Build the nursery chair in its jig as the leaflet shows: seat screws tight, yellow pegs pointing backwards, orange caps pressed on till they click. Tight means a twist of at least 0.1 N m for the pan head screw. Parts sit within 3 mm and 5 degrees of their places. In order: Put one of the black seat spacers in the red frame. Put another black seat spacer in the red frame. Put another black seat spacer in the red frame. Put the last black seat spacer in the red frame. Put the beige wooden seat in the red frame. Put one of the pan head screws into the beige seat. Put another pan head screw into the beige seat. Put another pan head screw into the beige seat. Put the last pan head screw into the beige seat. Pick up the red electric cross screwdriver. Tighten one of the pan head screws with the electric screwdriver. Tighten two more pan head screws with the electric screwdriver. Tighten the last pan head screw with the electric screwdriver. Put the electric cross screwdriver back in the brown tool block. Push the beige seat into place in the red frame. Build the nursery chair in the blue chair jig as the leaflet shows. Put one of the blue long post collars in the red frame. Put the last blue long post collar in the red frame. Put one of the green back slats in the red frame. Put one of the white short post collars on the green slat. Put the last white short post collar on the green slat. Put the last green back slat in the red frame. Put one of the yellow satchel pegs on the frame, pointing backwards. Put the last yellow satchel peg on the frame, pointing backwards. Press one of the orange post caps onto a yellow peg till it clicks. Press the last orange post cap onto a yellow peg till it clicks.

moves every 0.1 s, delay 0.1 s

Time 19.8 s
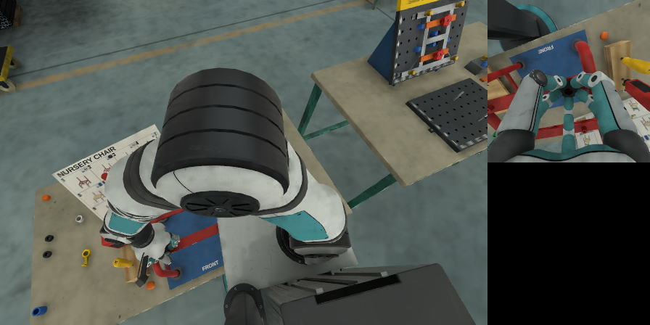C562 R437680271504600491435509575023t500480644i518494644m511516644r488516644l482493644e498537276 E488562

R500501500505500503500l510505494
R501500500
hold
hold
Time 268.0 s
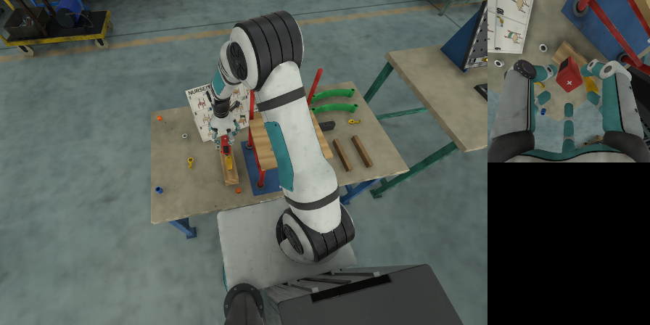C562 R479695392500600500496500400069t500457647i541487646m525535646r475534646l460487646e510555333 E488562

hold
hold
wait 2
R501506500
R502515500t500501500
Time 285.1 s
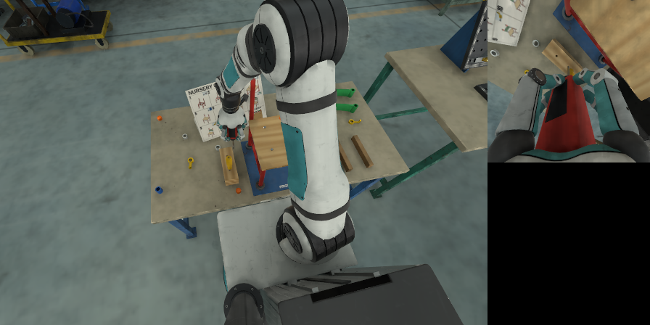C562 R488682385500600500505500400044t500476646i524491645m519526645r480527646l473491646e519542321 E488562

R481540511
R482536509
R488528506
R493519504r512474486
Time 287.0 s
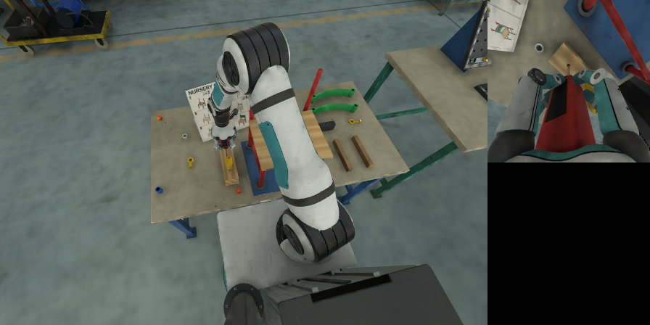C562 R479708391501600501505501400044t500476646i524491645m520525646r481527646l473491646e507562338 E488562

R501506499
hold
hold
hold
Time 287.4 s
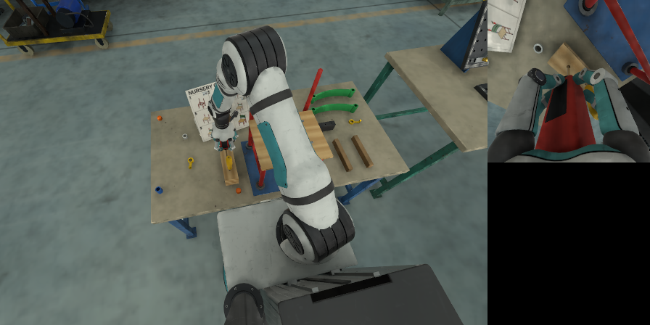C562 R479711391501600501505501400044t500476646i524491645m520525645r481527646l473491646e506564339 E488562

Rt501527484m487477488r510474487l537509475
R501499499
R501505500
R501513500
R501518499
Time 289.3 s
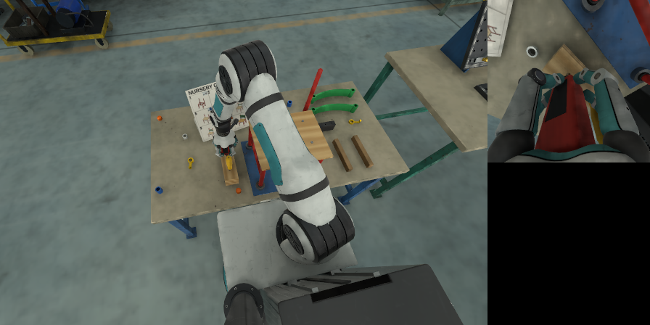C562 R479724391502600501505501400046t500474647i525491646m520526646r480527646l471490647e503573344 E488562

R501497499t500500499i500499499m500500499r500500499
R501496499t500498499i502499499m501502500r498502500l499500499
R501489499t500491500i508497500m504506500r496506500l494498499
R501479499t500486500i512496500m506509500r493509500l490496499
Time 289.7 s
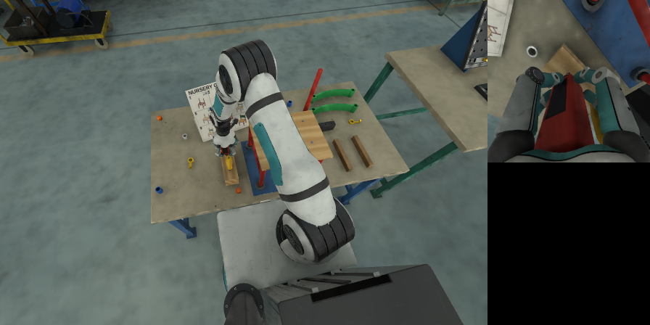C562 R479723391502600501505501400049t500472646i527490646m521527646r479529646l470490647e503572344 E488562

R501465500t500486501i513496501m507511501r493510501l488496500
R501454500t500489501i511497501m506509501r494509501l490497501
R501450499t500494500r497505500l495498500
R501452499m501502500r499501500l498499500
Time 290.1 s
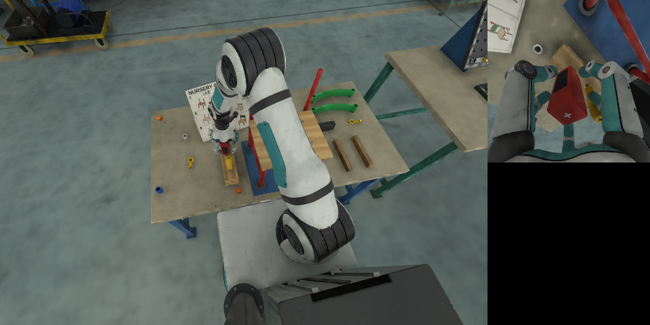C562 R479709391501600502505502400076t500457647i540486646m528538647r472539647l459486646e506563339 E488562

R499462498i502500500m499500500
R494473495t500501500i500501500m498499500r501498500
R481483488m497497500r503496500l501501500
R468491482t500504499i495502499m497496499r503496499l505502499
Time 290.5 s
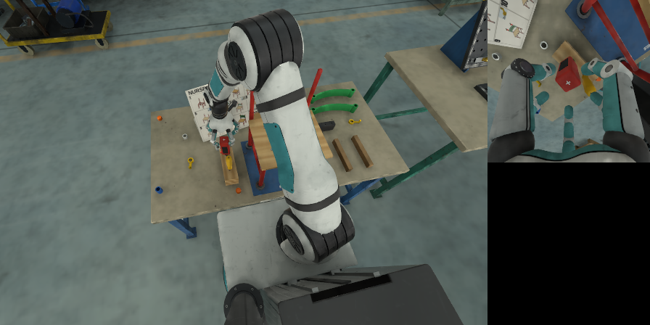C562 R477693390501600502505501400080t500454647i543486647m529540647r471540647l457486646e509553331 E488562

R459502476t500501500i499500500m499499500r501499500l501501500
R456511474t500502500i498500500m498497500r502498500l502501500
R456518473500502500500i498500500m499498500l501500500
R456521474500504500500t500506498i492503498m495493498r505493498l508502498
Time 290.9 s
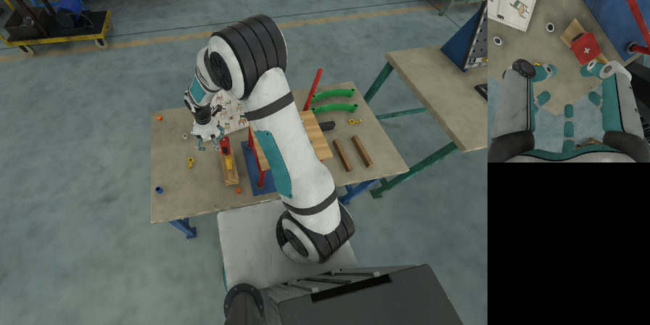C562 R461693381502600501505501400074t500456646i541487646m526537647r473537646l459487646e501554327 E488562

R457522475500507501500t500502500i499501500m499498500r501498500l501500500
R458523476500511501500t500501500i498501500m499498500r501498500l501501500
R458525477500515501500t500505499i493502498m495493498r505493498l507502498
R458527478500517502500t500501501i499500501m499499501r501499501l501500501
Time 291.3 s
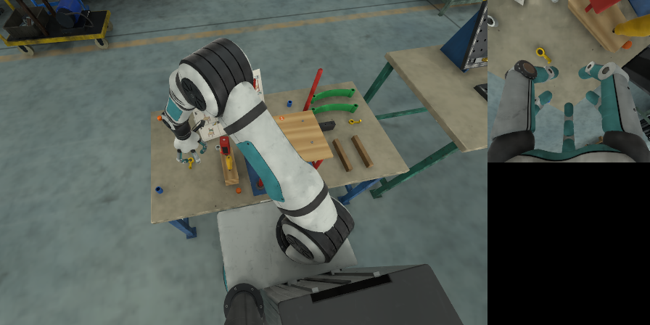C562 R442703370503600501494501400066t500460646i537488646m524533646r476533646l462488646e489562325 E488562

R459529479500518502500t500501500i498500500m499498500r501498500l502501500
R459530480499518502500t500505499i494502499m496495499r504495499l506502499
R459530480499518501500t500499501i501500501m500501501r500501501l498500501
R460530480500518501500t500503499i496501499m497497499r503497499l503501499
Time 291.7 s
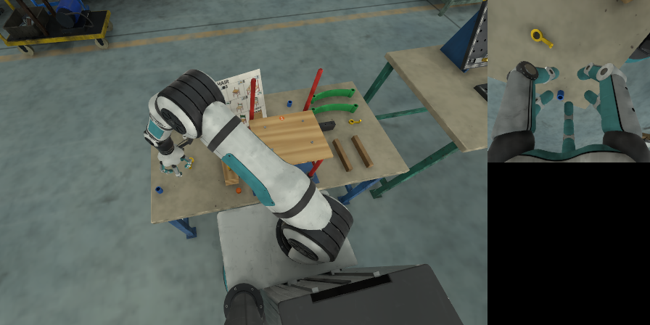C562 R423716362502600500468501405058t500463646i533489646m521529646r478530646l466489645e476576323 E488562

R460531480501518502500t500499501i503499501m501502501r499501501l498499501
R461531481500517502500t500502500i498501500m499497500r501497500l502501500
R462530482500514501500t500505499i493502498m496494498r504494498l507502498
R465528483500512501500t500500501i502499501m501501501r499501501l499500501
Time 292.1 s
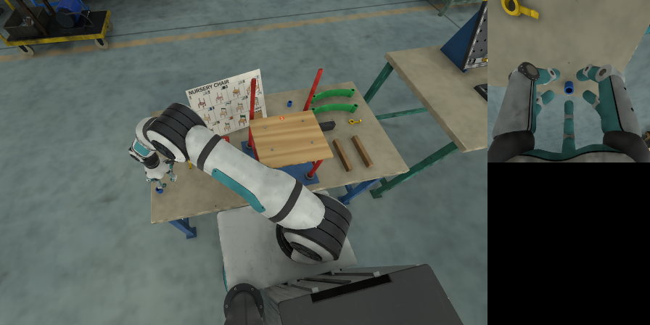C562 R405730353501600500444500417054t500464646i532489646m520528646r480528646l467489646e466593319 E488562

R474522487500508501500m502503501
R484515492500505501500t500497501
R493507496
Ri501500500
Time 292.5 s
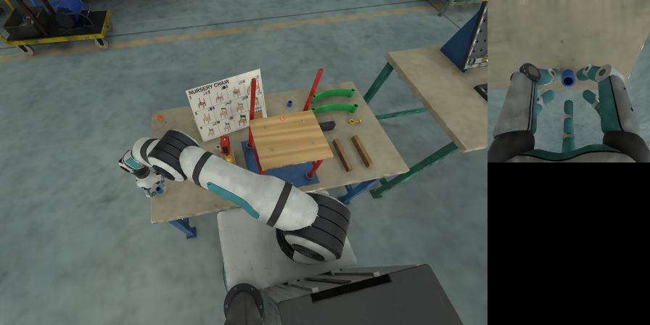C562 R394740348501600499433500425055t500464647i533489646m521528646r479528647l467489646e462609315 E488562

hold
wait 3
R501498500
hold
hold
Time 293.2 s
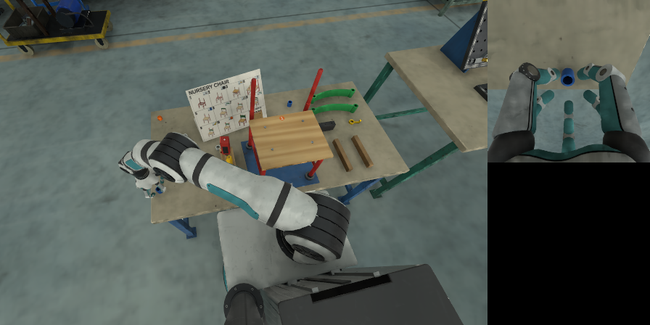C562 R393741348500600499433500426056t500464647i534489647m521529647r479529647l466489646e461610315 E488562

R501498499
hold
R501500499t500502500i499501500m499499500r502498500l501500500
R501507500i498501499r502498499
R501514500501500501500t500505499i493502498m496494498r505494498l507502498
R501520500t500502500i498500500m499498500r502498500l502501500
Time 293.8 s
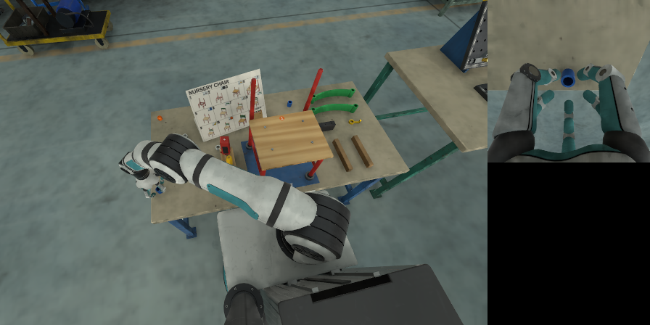C562 R393743348500600500433500426053t500466647i533490646m520528647r480527646l467489646e461611315 E488562

R501522500t500505500i497501501m498496500r502497500l504501500
R501518500i498501501m498498501r502497501l502501501
R501511500t500504500i496501500m498497500l504501500
Rt500504500i495501500m497496500r502497500l504501500
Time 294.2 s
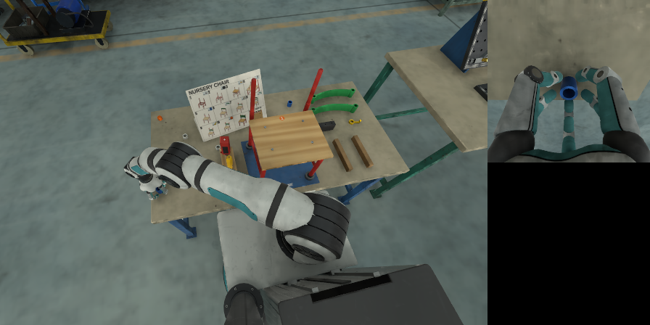C562 R393752348500600500433500426043t500471646i529491646m518524647r483524647l471491646e461620315 E488562

R501500499t500502499i498501499m498498499r501498499l502501499
Rt500505498i493502497m496494497r504494497l507502497
Rt500502500i498501500m499499500r501498500l502501500
Rt500503501i498501501m499498501r502498501l502501501
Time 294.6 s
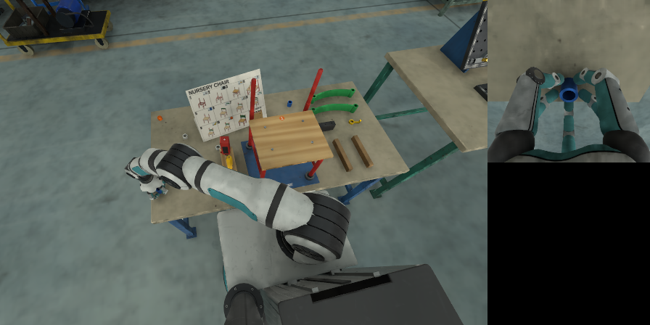C562 R392753348499600500433500426033t500475645i524492645m514520645r486520645l476492645e461621315 E488562

Ri499500502m499499502r501499502l501500502
Rt500504501i497501501m498497501r502497501l503501501
Rt500504500i496501500m497496500r503496500l504501500
Rt500505500i495502500m497496500r503495500l505501500
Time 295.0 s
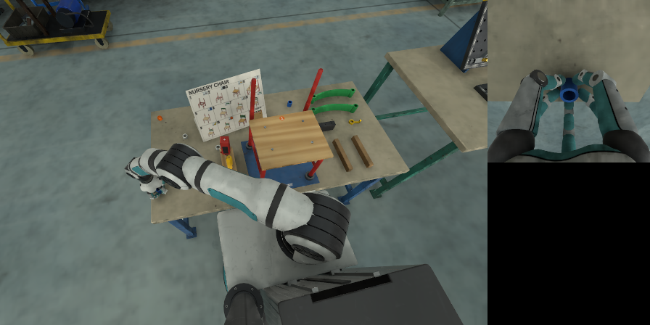C562 R392753348499600500433500426029t500478647i522493647m513518647r487518647l478493647e461621315 E488562

Rt500501500i495502500m499499500r502497500l505502500
Ri500500499r500499499l505502500
Rt500504498i495502497m497495497r504495497l503501498
Rt500508496i491503495m494491495r506491494l507502495
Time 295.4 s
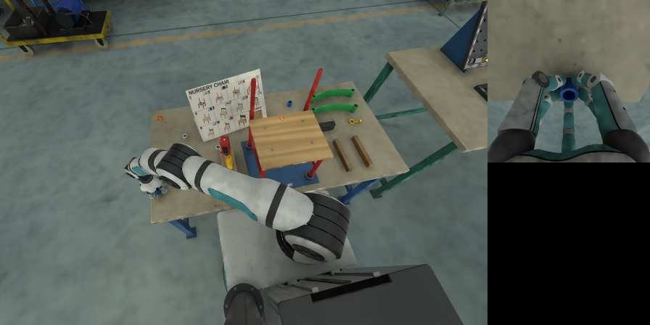C562 R392752348499600500433500426027t500479647i521493647m513518648r488517648l481494648e461621315 E488562

hold
R501498499t500506497i492503496m495493496r505493496l505502497
R502492500
R504485501
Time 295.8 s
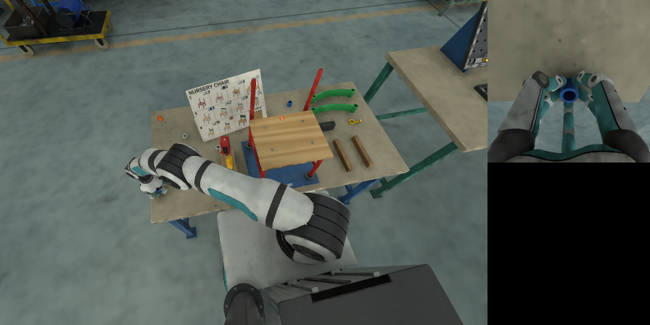C562 R393752348500600500433500426024t500480647i520493647m512517647r488515647l482494646e461621315 E488562

R511477505i492502497m496493497r506494497
R518470509
R524463513
R528458515
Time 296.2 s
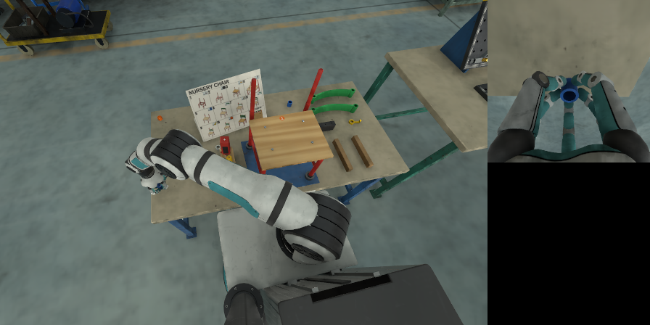C562 R398742351499600500433500426025t500480647i520493647m512517647r488516647l481494646e462609317 E488562

R529456516500502500500i492503496m495492496r506493496l506502498
R530456517500505499500t500507497i491503495m494491495r507492495l507502497
R530456517500507499500i490503495
R530456516499508499500l508503496
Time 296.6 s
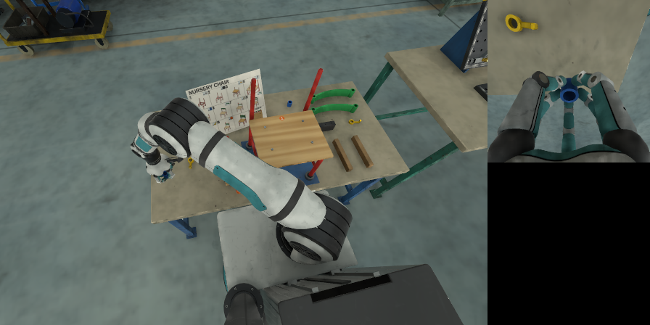C562 R410723358499600501430500429024t500480647i520493647m512517647r488516647l481494646e469588320 E488562

R530456516499509499500
R530456516500510499500
R531456516500510500500
R531456516500511500500
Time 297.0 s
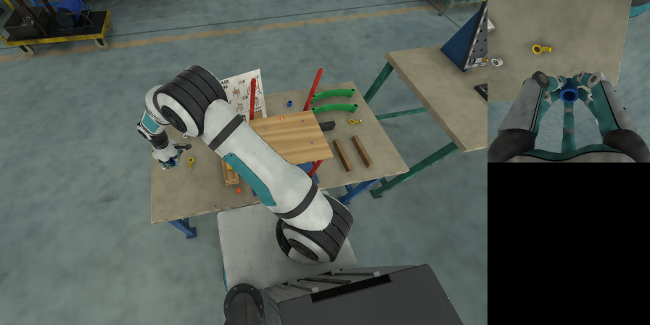C562 R423705365499600500420500439024t500480647i520493647m512517647r489516647l482494646e479571322 E488562

R530456516500512499500
R530456516500512499500
R530456516500511500500
R530456516499512500500
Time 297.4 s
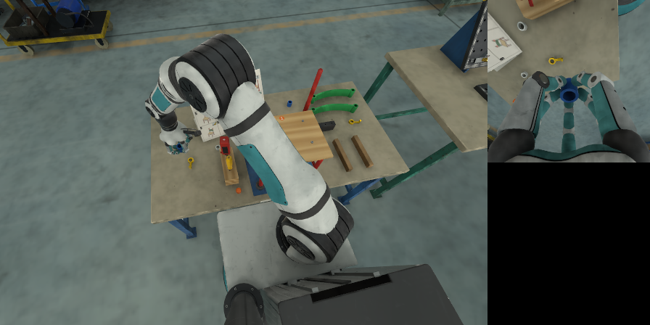C562 R435686373499600501411499454024t500480647i520493647m512517647r489516647l482494646e491557321 E488562

R530456516499512499500
R530457516500512499500
R531457516500511499500
R531456516500511500500
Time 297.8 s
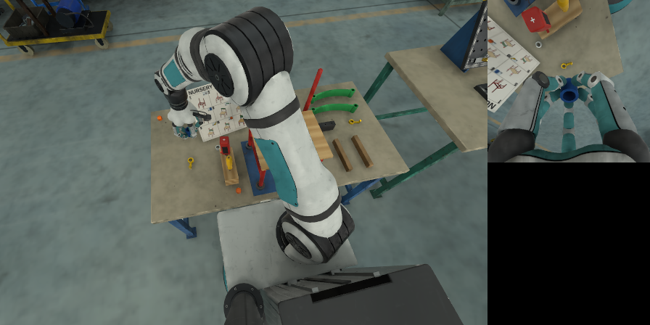C562 R448667380499600500404499471024t500480647i520493647m512517647r489516647l481494646e503547318 E488562

R531457516500511500500m494490495
R531458517500510499500
R534460518500509499500
R536463520500509500500
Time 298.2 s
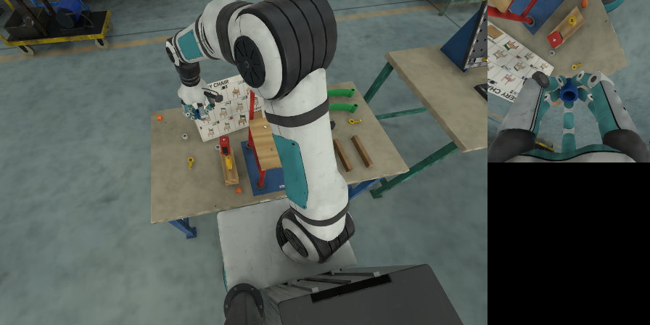C562 R461649388499600500401499486024t500480647i520493647m512517647r489516647l481494646e513540314 E488562

R539468521500507500500
R542472522500505500500
R544476523500503499500i490504496
R545479524
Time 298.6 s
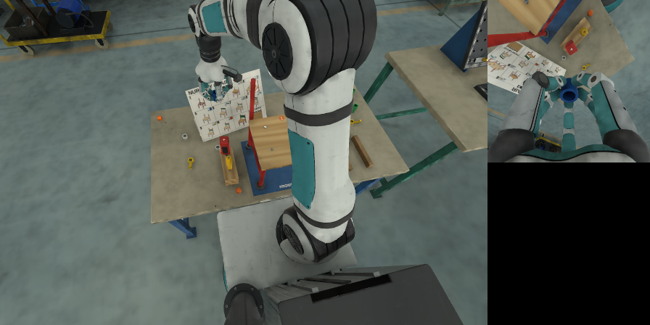C562 R478636397499600500400499496024t500480647i520493647m512516647r489516647l481494646e521536312 E488562

R546485525r508491494
R547488525500500500500
R546490524
R542490522
